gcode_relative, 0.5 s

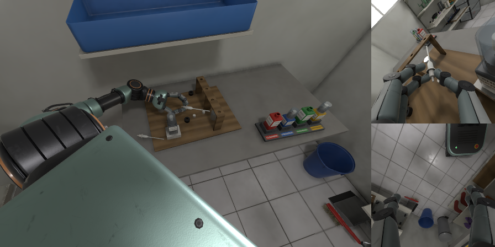R 374 -403 184, 0 0 -100, 0 100 0, 126, tips 0 -75 146, 12 74 147, -12 74 147. L 479 372 119, 51 -77 -37, -74 -18 -65, 10, tips 0 10 145, 12 -23 147, -12 -12 145. Base. Head 40 55. Camera 107 47 692, 44 37 -82, 64 -77 0

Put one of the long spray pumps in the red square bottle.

T1 G91 G1 X0.4 Y-0.1 Z-0.2
T2 G91 G1 X43.8 Y-101.0 Z56.0 A26.2 B-20.4 C-31.4 S0.0
